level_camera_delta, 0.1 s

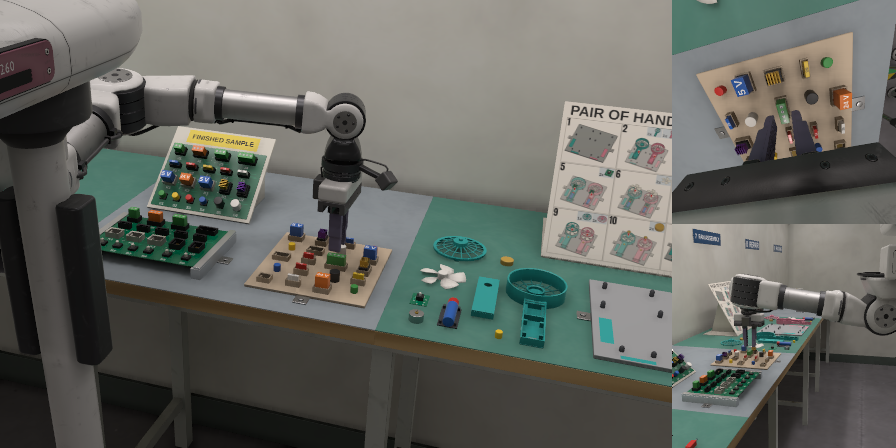R 29 567 1175, -1 100 0, -28 -1 -96, 22. Camera 1427, 2 41 91, 100 -5 0

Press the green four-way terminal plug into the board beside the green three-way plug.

R501505500500500500500
